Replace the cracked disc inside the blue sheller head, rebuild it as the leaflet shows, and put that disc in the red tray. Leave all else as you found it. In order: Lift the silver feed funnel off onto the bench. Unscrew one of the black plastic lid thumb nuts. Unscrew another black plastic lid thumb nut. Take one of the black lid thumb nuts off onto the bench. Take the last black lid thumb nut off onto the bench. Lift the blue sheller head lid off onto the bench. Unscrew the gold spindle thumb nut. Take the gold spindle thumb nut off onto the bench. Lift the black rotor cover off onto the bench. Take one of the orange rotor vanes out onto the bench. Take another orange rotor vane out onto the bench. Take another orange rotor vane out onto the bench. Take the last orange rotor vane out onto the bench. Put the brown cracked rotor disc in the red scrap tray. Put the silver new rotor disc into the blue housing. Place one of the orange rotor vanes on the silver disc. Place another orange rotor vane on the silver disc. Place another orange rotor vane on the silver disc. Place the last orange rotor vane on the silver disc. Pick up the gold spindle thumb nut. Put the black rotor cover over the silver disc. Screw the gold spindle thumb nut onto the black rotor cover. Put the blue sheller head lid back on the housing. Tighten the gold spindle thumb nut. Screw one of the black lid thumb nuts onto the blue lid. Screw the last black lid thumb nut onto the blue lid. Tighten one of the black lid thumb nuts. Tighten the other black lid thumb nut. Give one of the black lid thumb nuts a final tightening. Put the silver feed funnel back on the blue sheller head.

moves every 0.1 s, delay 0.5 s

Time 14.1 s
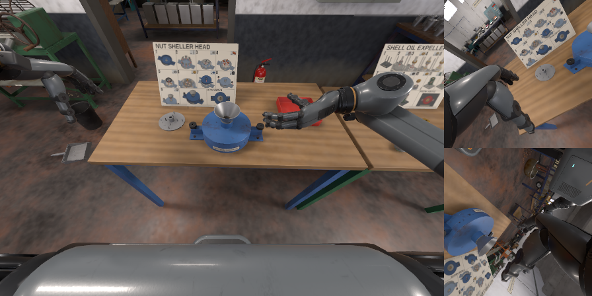C554 R544573339437531571430518431096t517487622i529606623m506607625r482607621e625560245 L404562333500600500500500400096t517513622i529394623m506393625r482393621e372565241 E500554

R508497498468512516500
R507497498471510515500
R506497499475508513500
R505499500480507511500
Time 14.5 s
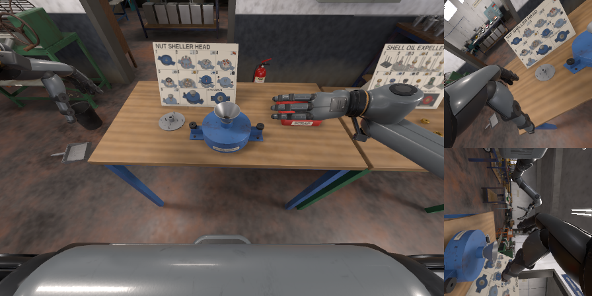C554 R549573336443556560418459460096t517487622i529606623m506607625r482607621e627557239 L404562333500600500500500400096t517513622i529394623m506393625r482393621e372565241 E500554

R504499500483506509500
R504498500487505507500
R503499500491503505500
R501500500495501503500
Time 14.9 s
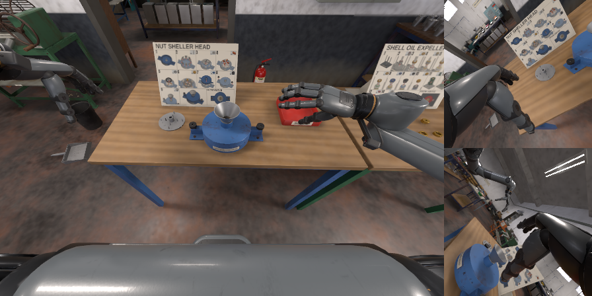C554 R553572335437566541428431500096t517487622i529606623m506607625r482607621e627553235 L404562333500600500500500400096t517513622i529394623m506393625r482393621e372565241 E500554

hold
hold
hold
hold
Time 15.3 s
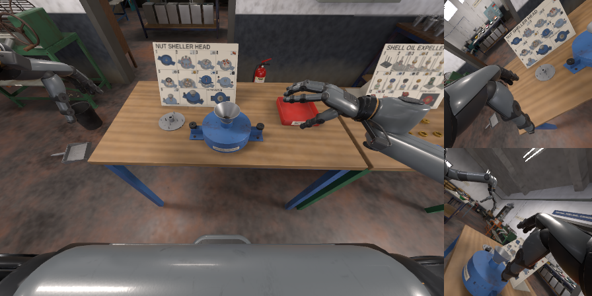C554 R554571334431566531438425523096t517487622i529606623m506607625r482607621e627552233 L404562333499600500500500400096t517513622i529394623m506393625r482393621e372565241 E500554

Rr501492501
Rr503463497
Rr505438472
Rr504446451
Rr502472455
hold
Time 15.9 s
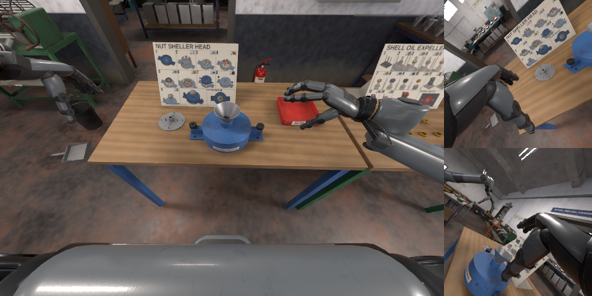C554 R554571334430566529440424526096t517487622i529606623m506607625r482607621e627552233 L404562333499600500500500400096t517513622i529394623m506393625r482393621e372565241 E500554

Rr500498492
Rr500500495
Rr500501496
Rr500501497 Lr501508501
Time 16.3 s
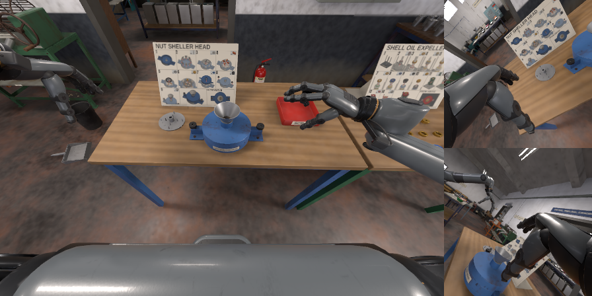C554 R554571334430566529440424526096t517487622i529606623m506607625r487541585e627552233 L404562333499600500500500400096t517513622i529394623m506393625r482393621e372565241 E500554

Lr503537497
Lr505562472
Lr504555453
Lr501528452
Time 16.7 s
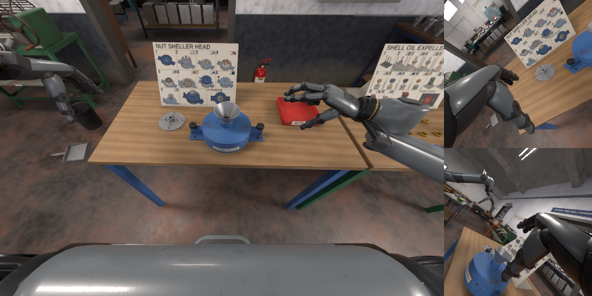C554 R554571334430566529440424526096t517487622i529606623m506607625r487539569e627552233 L404562333499600500500500400096t517513622i529394623m506393625r482393621e372565241 E500554

hold
Lr500500490
Lr500500496
R496500503t500505502i499495501m500494500
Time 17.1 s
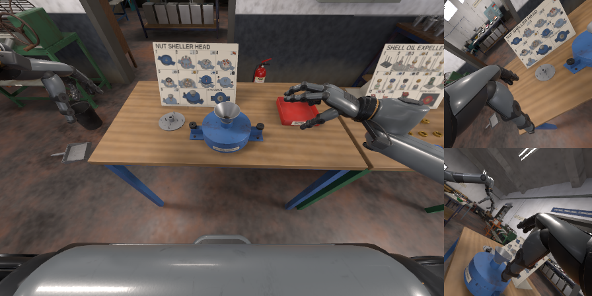C554 R554571334430566529440424526096t517487622i529606623m506607625r487540567e627552233 L404562333499600500500500400096t517513622i529394623m506393625r486446607e372565241 E500554

R489501509t500511502i499489501m500489500
R480503517t500511502i499489501m500488500
R473507524500501500500t500510500i499488500m500488500
R469512527t500510500i499488500m500488500
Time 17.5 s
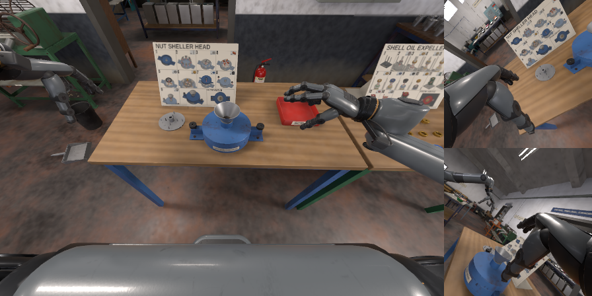C554 R554571334430566529440424526096t517487622i529606623m506607625r487540567e627552233 L404562333499600500500500400096t517513622i529394623m506393625r487460568e372565241 E500554

R467517528t500510500i499489500m500488500
R466521528t500512500i499489500m500488500
R467525527t500511500i499489500m500488500
R468528525t500509500i500495500m500495500
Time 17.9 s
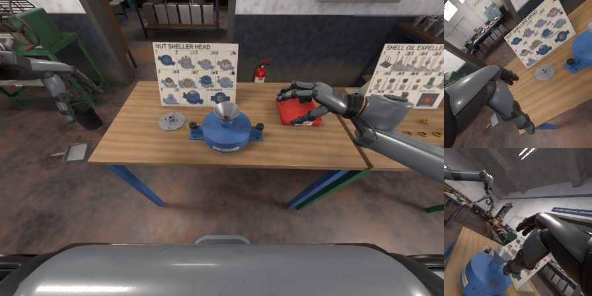C554 R548572340430566529440425526081t517498624i528594625m506595625r487540567e627552239 L404562333499600501500501400096t517513622i529394623m506393625r487460566e372565241 E500554

R470530524t500508500i500495500m500495500
R474528521t500502499i500496499m500497499
R481522515t500499500i500498500m500499500
R488515509t499500500m500499500
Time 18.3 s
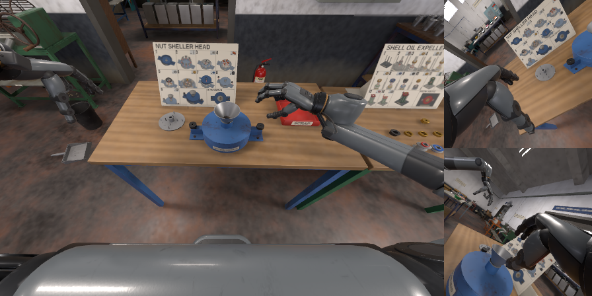C554 R534580352430566529440424526053t517511624i527580625m506580625r487540567e624562254 L404562333499600501500501400096t517513622i529394623m506393625r487460566e372565240 E500554

Rt500511498i500495499m500495499r500500498
Rt500501500i500499500m500499500r500501500
R500500500t500501500
Rr500500501
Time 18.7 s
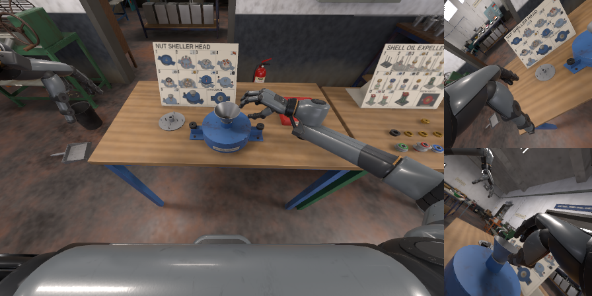C554 R522592362430566530440424526039t517518624i526573624m506574624r487540567e616573267 L404562333499600500500500400096t517513622i529394623m506393625r487460566e372565240 E500554

hold
Ri500501500
hold
hold
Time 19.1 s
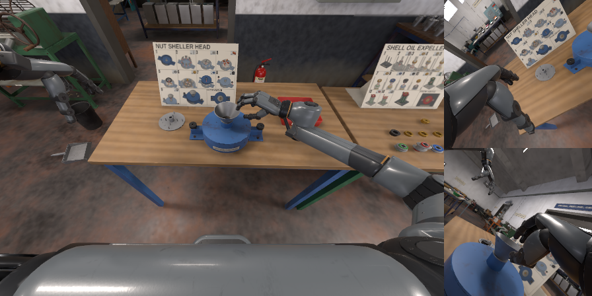C554 R520595363431565530440424526033t517522623i526571624m506572624r487540566e613576270 L404562333499600501500501400096t517513622i529394623m506393625r487460566e372565241 E500554

R495506502500501500500t500505500i500495500m500496500
R489513504500502500500
R488516504500502500500i500495500m500495500
R491514503500502500500t500504500i500495500m500495500
R495509501t500504500i500495500m500495500
Ri500495500m500495500
Rt500504500i499495500m500495500
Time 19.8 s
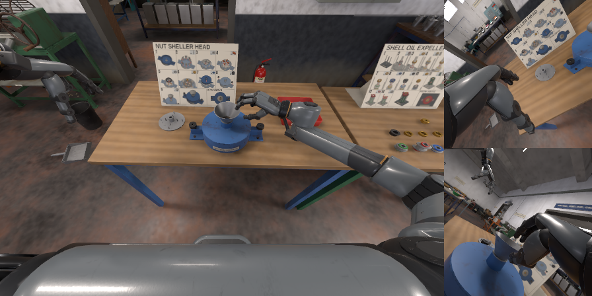C554 R519596364431566530440424527034t517522623i526572625m506572624r487540567e613577271 L404562333499600501500501400096t517513622i529394623m506393625r487460566e372565241 E500554

Rt500504500i499495500m500495500
Rt500504500i499494500m500495500
Rt500504500i499494500m500495500
Rt500504500i499494500m500495500
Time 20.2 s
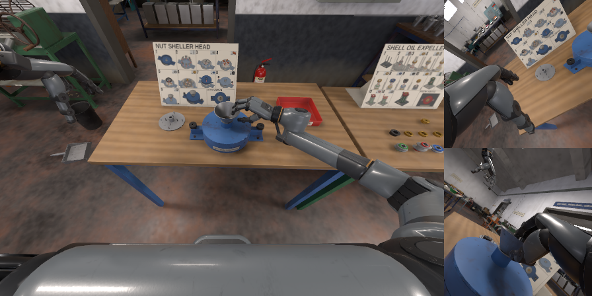C554 R515602365432565532441424528022t517527623i525565625m506566624r487540567e610582272 L404562333499600500500500400096t517513622i529394623m506393625r487460566e372565240 E500554

Rt500504500i499494500m500495500
Rt500504500m500495500
Rt500505500i500497499m500501500
Rt500501500i500497499m500499499
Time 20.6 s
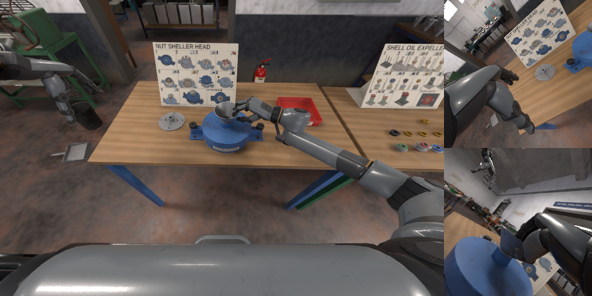C554 R515602365432566532441424528011t517532624i525559625m506560624r487540567e610582272 L404562333499600500500500400096t517513622i529394623m506393625r487460566e372565240 E500554

R500499500t501510496i499493497m500494497r500500499
R500493500t502520492i499487495m500488494r500500497
R501487500t504527487i499484493m500486492
R501482500m500488493r500500497
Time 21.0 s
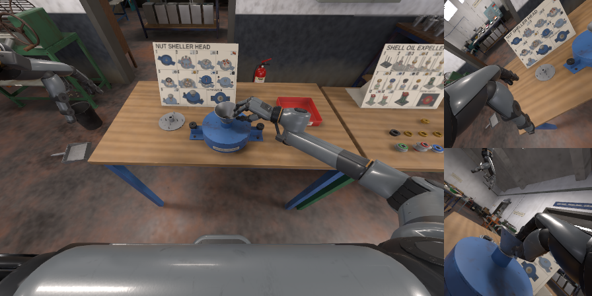C554 R515602365432565532441424528001t517536624i524553625m506554625r487540567e610582272 L404562333499600500500500400096t517513622i529394623m506393625r487460566e372565241 E500554

R500481500r500500497
R499488499m500488494r500500497
R500496499r500500497
hold
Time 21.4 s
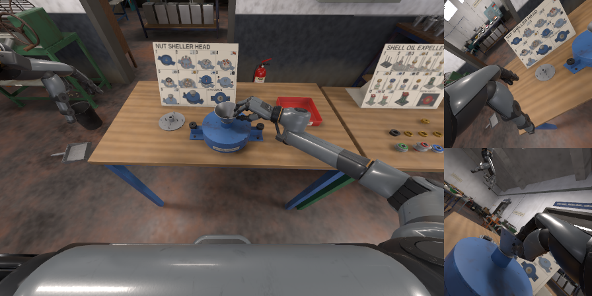C554 R515601365432566532441425528000t517538623i524551625m506553624r487540566e610581272 L404562333499600500500500400096t517513622i529394623m506393625r487460566e372565240 E500554

Ri499484493r500501497
R502499500
R511499497501502500500
R524498494501505500500r500501498
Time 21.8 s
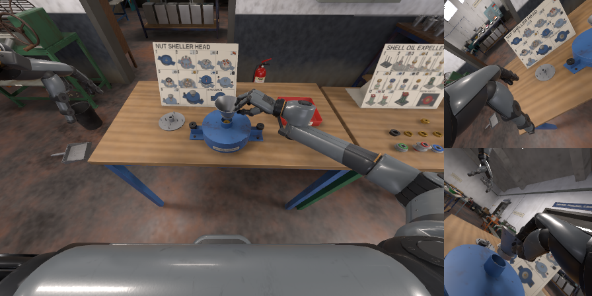C554 R515594365432566532441425528000t517539623i524551625m506552624r487540562e611577272 L404562333499600500500500400096t517513622i529394623m506393625r487460566e372565241 E500554

R538499490500508500500
R549500487500509501500
R553502486501510501500
R553503486501510500500
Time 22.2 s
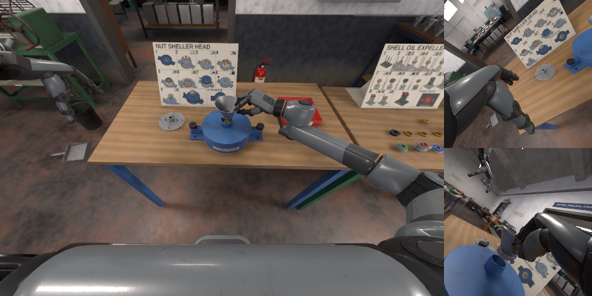C554 R515594365432566532441425528000t517538623i524551625m506552624r487541558e612577272 L404562333499600500500500400096t517513622i529394623m506393625r487460566e372565240 E500554

R552506486501510500500
R552508487501510500500
R553510487500511501500
R553512487500511501500
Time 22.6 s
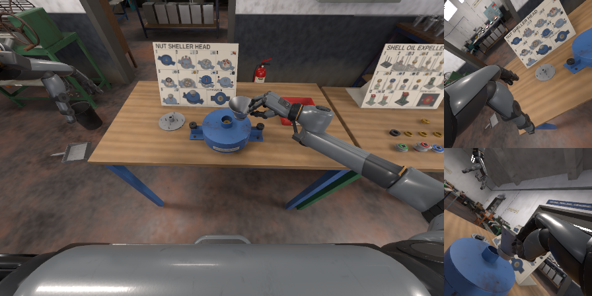C554 R531594361435565540444424534000t517538623i524551625m506552624r487542557e618576259 L404562333500600500500500400096t517513622i529394623m506393625r487460566e372565240 E500554

R551516487501510500500e496507467
R550519488501510500500
R548524488501511500500
R544530489500511500500
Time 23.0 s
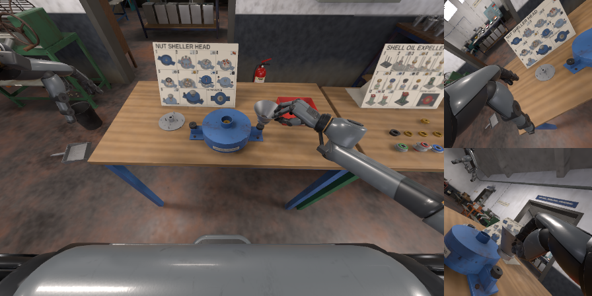C554 R554596356442565550450424541000t517538623i524551625m506552624r487542556e623574241 L404562333500600500500500400096t517513622i529394623m506393625r487460566e372565240 E500554

R532537492500509500500
R520540495501508501500
R509533497
R502521499500502500500
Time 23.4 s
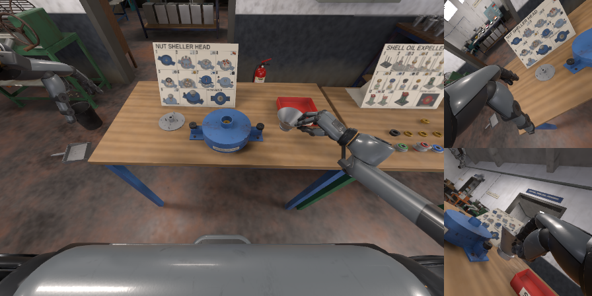C554 R577602350451564559457423548000t517538623i524551625m506552624r487542556e621576226 L404562333500600500500500400096t517513622i529394623m506393625r487460566e372565241 E500554

R500509500
hold
R500500500
hold
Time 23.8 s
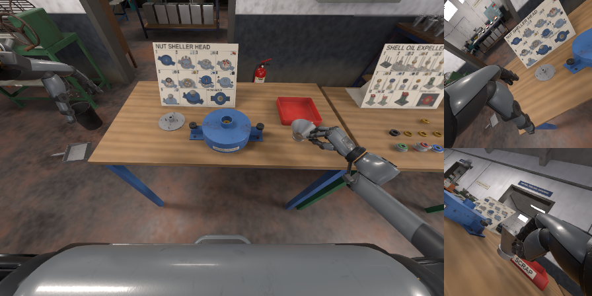C554 R592617347459563566465422553000t517538623i524551625m506552624r487542556e616584220 L404562333499600501500501400096t517513622i529394623m506393625r487460566e372565241 E500554

R500500500t503520492i499488495m500492495r500501500 L501500501t500497501i500502501m500503500
R500501500t501507498i500496499m500497499r500501500 L509501505500503500500t500492502i499508501m500508500
Rt500499500i500501500m500501500r500499500 L519502511500506500500t500488502i499511501m500512500
R500502500t500499500i500501500m500501500r500499500 L531505519500509500500t500489501i499512500m500512500
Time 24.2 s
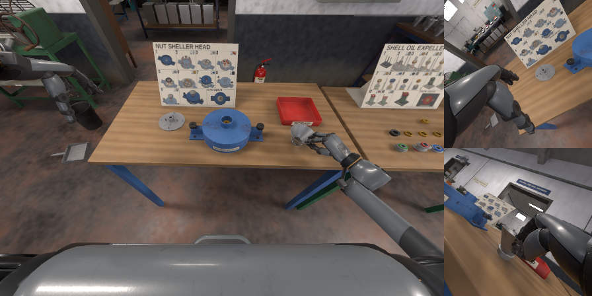C554 R592623346460563567466423553000t517538623i524551625m506552624r487542556e614587220 L404562333499600500500500400096t517513622i529394623m506393625r487460566e372565240 E500554

Rt500499500i500505501m500502500 L539510525500511500500t500489500i499511500m500512500
Rt500499499i500505500m500502499 L542515527500513499500t500491500i499512500m500512500
R501500499t500496499i501510500m500507499r500500502 L541519527500513499500t500490500i499512500m500512500
R502497497t501488500i502517498m500513500r500499505 L540524525501513499500t500489500i499510500m500511500
R504492493t500484501i502521498m500516501r500499507 L539527524501513499500t500490500i500505500m500505500
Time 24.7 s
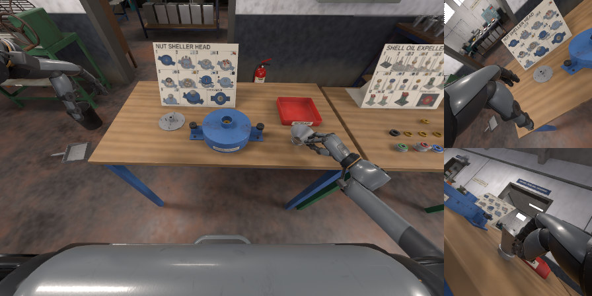C554 R593623347460563567466423553000t517537623i524552625m506553624r486543556e615587220 L408563336499600500495500400088t517505624i528402625m506401625r487460566e372563243 E500554

R506486488t500484501i502519500m500516501r500498506 L538530524501514499500t500502500i500501500m500501500
R508480486t500491500i501511501r500499505 L537532523501514499500t500495499i500505499m500504499r500499499
R505478491498502500500t500497500r500500503 L536534521501514499500t500500499i500502500m500502500r500499500
R499478498496504500500 L534536521501514499500t500496500i500501500
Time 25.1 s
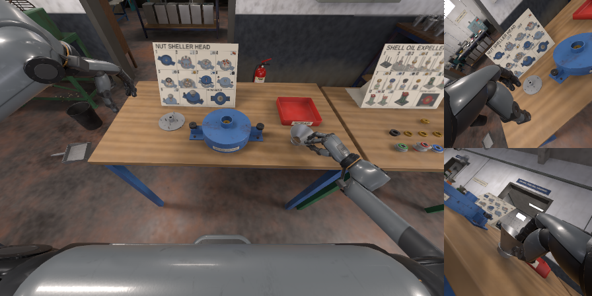C554 R592624346460563567466423553004t516534623i524553626m506556624r487542557e614587220 L425569347499600499477499403060t517493624i527417625m506416625r487460566e372552253 E500554

R491480504494509501500 L532537521501513499500t500492499i500503500m500504499r500500499
R485482508491513501500r500500501 L531539520501513499500t500499500i500499500m500501500r500500501
R480486510489514501500 L530539518501513499500i500499500m500499500
R477490511489515502500 L529537517501513500500
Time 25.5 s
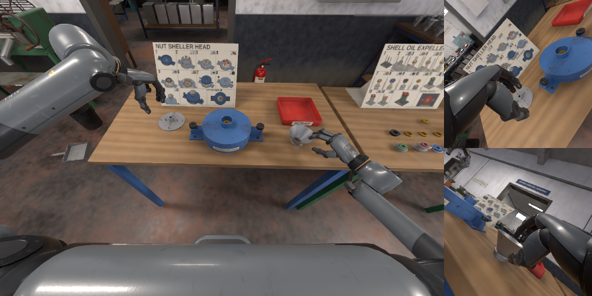C554 R595618342460563567466423553042t517517624i526576625m506575625r487540564e616583215 L441582357499600499459499409049t517487624i526423625m506422624r487460566e377560268 E500554

R476494512489515502500 L523530514501510500500
R476496512489515501500 L516521509501507500500
R476496512489515501500 L508512504
R476497511489515501500
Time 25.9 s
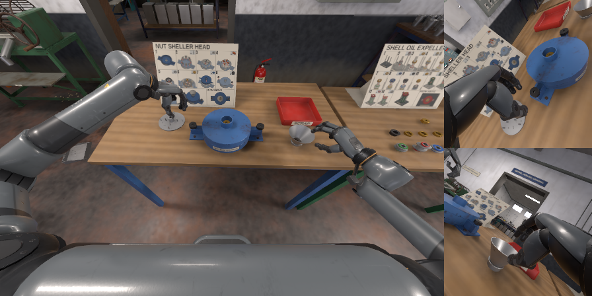C554 R592610343468569565474428565043t517517624i526577625m506577625r487540566e617578211 L455598366500600499441499419038t517480623i526426624m506426624r487459566e386570279 E500554

R476499511489515501500
R477500512489515501500e500510540 L500500500500500499500
R478500513489515501500
R478501513489515501500
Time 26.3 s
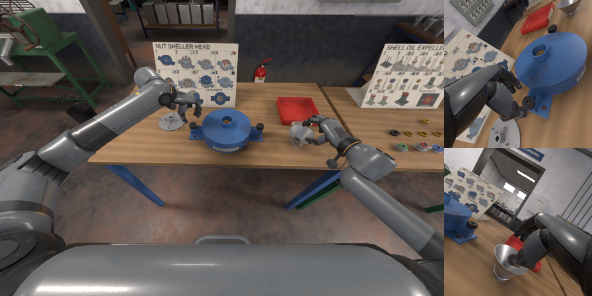C554 R582607348480579558492440580043t517517624i526577625m506577625r487540567e617580215 L465611372499600499430499429043t517483623i526424625m506423624r487459567e394576285 E500554

R476501512488514501500
R477502512488514501500
R477503512489515501500
R477503513489515501500
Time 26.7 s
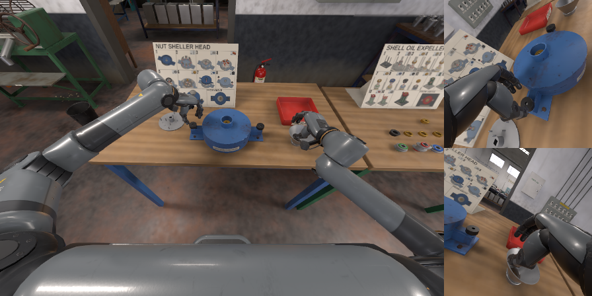C554 R572607353489588547513454588043t517517624i526577625m506577625r487540567e618585230 L466612372500600500429500429043t517483623i526424625m506423624r487459567e394577286 E500554

R477503513488515501500
R477504513488515501500
R477504513489515501500
R478505512489514501500
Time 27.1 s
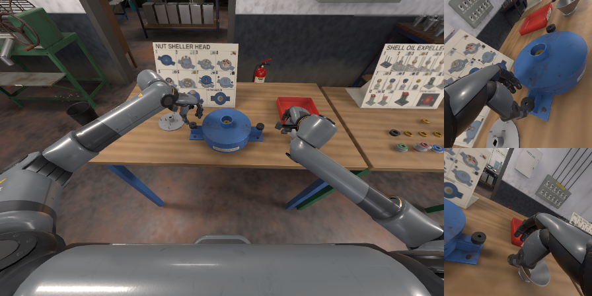C554 R563608358496594533534470589043t517517624i526577625m506577625r487540567e612591251 L466612372500600500429500429043t517483623i526424625m506423624r487459567e394577285 E500554

R480505511490513501500e468496532
R483504509491511501500
R490503505495507501500
hold
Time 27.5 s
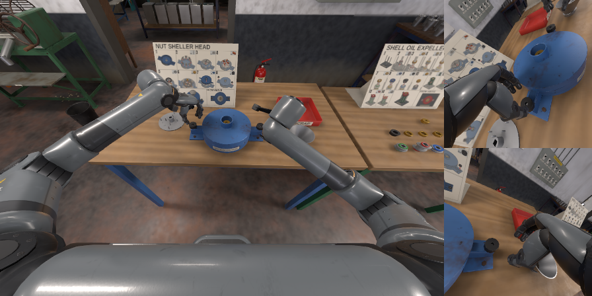C554 R553610363500599517554486583043t517517624i526577625m506577625r487540567e598596271 L466612372500600500429500429043t517483623i526424625m506423624r487459567e394577285 E500554

R501499500500500500500
R501499500
hold
hold
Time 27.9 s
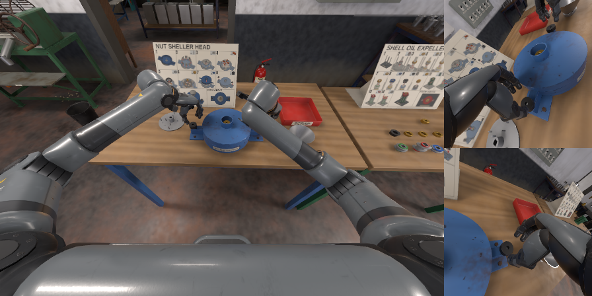C554 R544612367500600502570499572043t517517624i526577625m506577625r487540567e584596285 L466612372500600500429500429043t517483623i526424625m506423624r487459567e394577285 E500554

R500507501 L497507498501500501500
R501515502 L496515496
R501518501 L497519496
R501516500 L499517499
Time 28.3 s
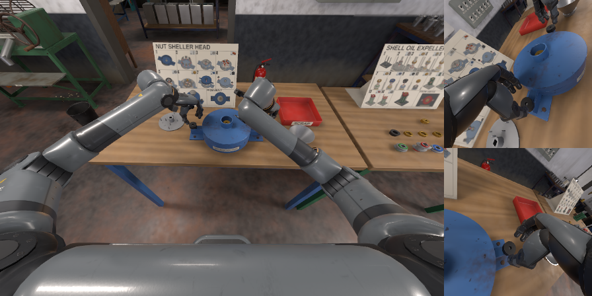C554 R543612368500600500571500570043t517517624i526577625m506577625r487540567e582596286 L466612372500600500429500429043t517483623i526424625m506423624r487459567e394577285 E500554

R500509500 L500511500
R500503500 L500504500
hold
hold
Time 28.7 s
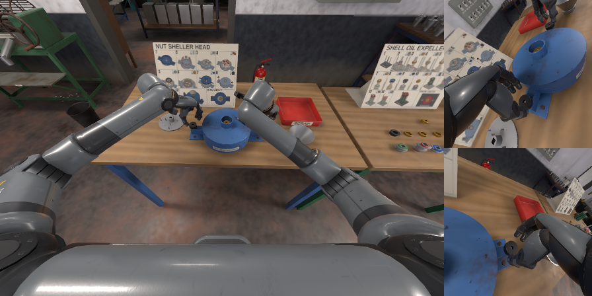C554 R543615368500600500571500570043t517517624i526577625m506577625r487540567e582596285 L465616371499600501429500429043t517483623i526424625m506423624r487459567e394578284 E500554

Rt500503500i500497500m500497500 Lt500497500i500502500m500502500
Rt500509500i499492500m500491500 Lt500492500i499508500m500508500
Rt500512500i499488500m500488500 Lt500488500i499511500m500511500
Rt500511500i499488500m500488500 Lt500489500i499512500m500512500
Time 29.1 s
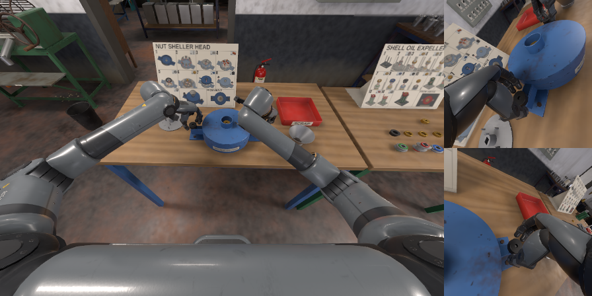C554 R543620368500600500571500570043t517517624i526577625m506577625r487540567e582598284 L464621371499600501429500430043t517483623i526424625m506423624r487459567e394580283 E500554

Rt501502499i500498499m500500499 Lt500501500m500508500
Rt502512497i500495498m500497498r500500498 Lt501491497i500504498m500502498r500500498
Rt503523492i499490496m500493495r500500497 Lt502479494i499508497m500506496r500500497
Rt503529490i499488496m500489495 Lt503469490i499511496m500509495
R500499500500498500500t503527491m500490496r500500497 L500499500501498500500t503472491i499512496r500500497
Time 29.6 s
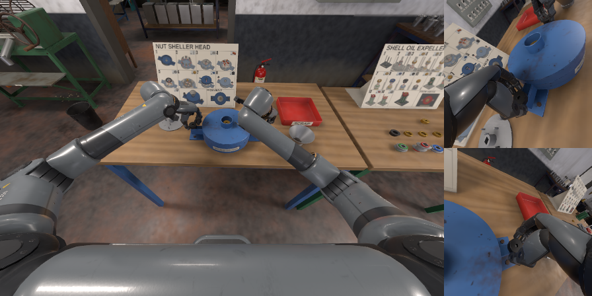C554 R543620368500600500571500570030t516522624i526569625m506569625r487540567e582598284 L464621371499600501429500429031t517478624i526431625m506430624r487459567e394580283 E500554

R501499501500486500500t504528491i499485496m500488496r500500497 L501499500501487500500t503472491i499515496m500512496r500500497
R501499501500474500500t504527491r500500497 L500499501500474500500r500500497
R501499501500469500500r500500497e528492487 L500499501500468500500t503472491r500500497
R500499500500467500500r500500497 L500499501501467500500r500500497
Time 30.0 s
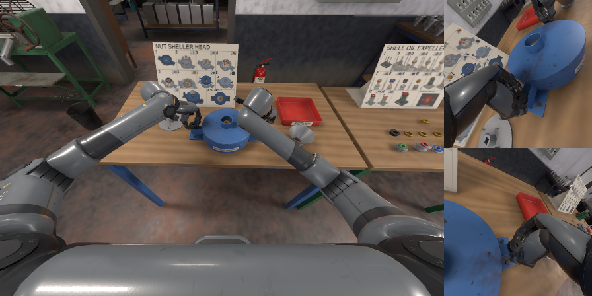C554 R543620368500600500571500570027t516524623i525568624m506566624r487540565e582598284 L464621371499600501429500429028t517477623i525433625m506433624r487459565e394580283 E500554

R500499500500467501500 L500500501501468500500
R500499500500469501500r500501498 L500499501500470500500r500499497
R500499500501481500500 L500499501500481500500
R499499500501493500500
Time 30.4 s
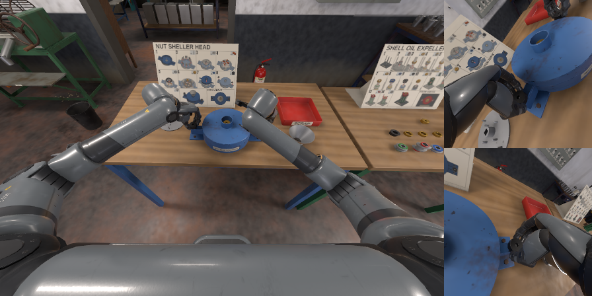C554 R544620369500600500556500583025t516525623i525568624m506566624r487540562e587597281 L464621371499600501444500417027t516476623i525432625m506433624r487459562e394582282 E500554

Rr500501499 Lm500512495r500499499
hold
Rt501521494i499488497m500491497 Lt504478494i499510497m500509497
R499500500t500507499i500496499m500497499 L499500501t501492499i500503499m500503499
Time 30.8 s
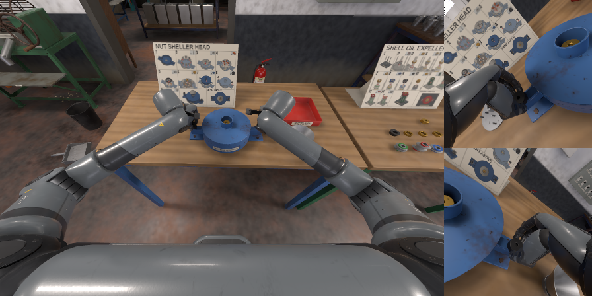C554 R543620369500600500512500599025t517525623i525568625m506566624r487541559e597593276 L464621371499600501488501401027t516476623i525433625m506433624r487459558e399588282 E500554

R499501500t500499500i500501500m500501500r500499501 L499501501t500501500i500499500m500499500r500501500
Rt500499500i500501500m500501500 Lt500501500i500499500
R501502502t500499500i500502500m500502500 L501501502t500501500i500498500m500498500
R509501511t500498500i500502500m500502500 L510501512t500501500i500498500m500497500
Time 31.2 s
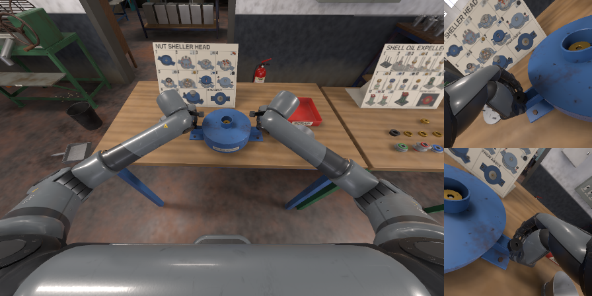C554 R543620369500600501506499600025t517525623i525568625m506566624r487542557e599593275 L464621371499600501494501400026t516476623i525433625m506433624r486458557e400589282 E500554

R517500522t500495500i501505500m500506500r500500501 L517500522500500500500t500503499i501494500m500494500r500500502
R515500528t500494499i501508500m500510500r500499505 L514500528t502504499i501491500m500491500r500501505
R505500529500500500500i501506500r500499506 L504500529t503496499r500501505
R490500523t502503499r500499506e488494518 L489500524t501491500r500501506
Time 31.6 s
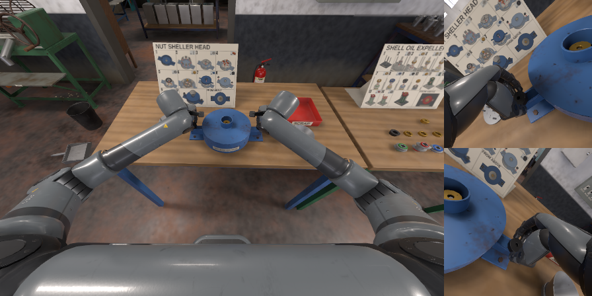C554 R543620369500600501506499600030t517523623i526570625m506567624r487541558e599593275 L464621371499600501494501400031t516479624i525432625m506432624r487458557e400589282 E500554

R478499514500500500500t503506500r500500504 L477501514t498490500r500500505
R474499499t505506501 L473501500t496493500r500500504
R474499487t508502501 L475501487t495497500
R484501477r500500501 L486501477t495502500r500500501
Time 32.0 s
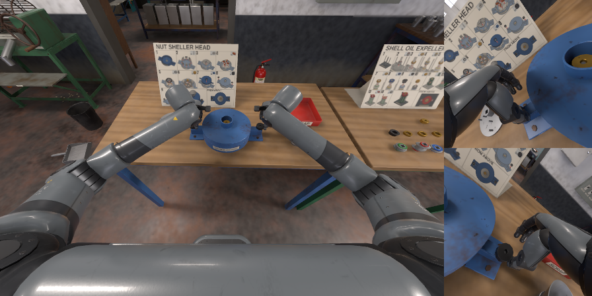C554 R548620377500600500506500600050t515510623i526577625m506575624r487540561e597591279 L469621380499600501495501400053t518494623i526425625m506424624r487459560e406589289 E500554

R499502474t504489502 L500501474t496507501r500500501
R516501480t501489501 L516501480t498509501e498503496
R527501490t498491501 L526501490t500510501
R528501503t495493500 L529501503t505507501
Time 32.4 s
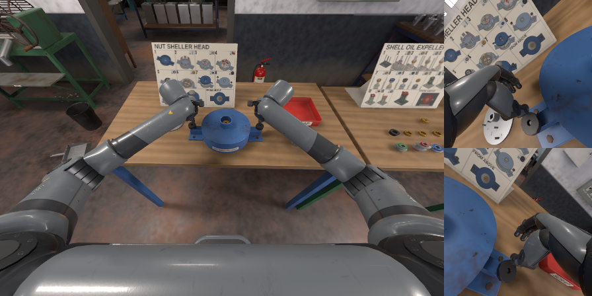C554 R541619381500600500505500600038t514524622i526578625m506578624r487540566e593590283 L462620383499600501495501400039t520477623i526422625m506422624r487460566e406587288 E500554

R524501515t495499500 L525500515t509501501
R511501523t494504500 L511500523t509493501
R496501524t496508500 L495501525t506489500
R480500517t497510500 L480501516t502488500
